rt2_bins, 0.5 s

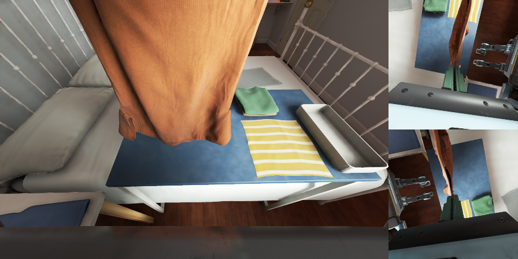R 452 -95 1253, 13 31 -94, 99 0 14, 3. L 449 147 1254, 13 -31 -94, -99 0 -13, 3. Base. Head 0 52. Camera 212 0 1232, 62 0 -78, 0 -100 0

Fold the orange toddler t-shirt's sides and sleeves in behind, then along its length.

0 128 128 128 128 128 128 247 128 128 128 127 128 129 247 128 128 128 128 128
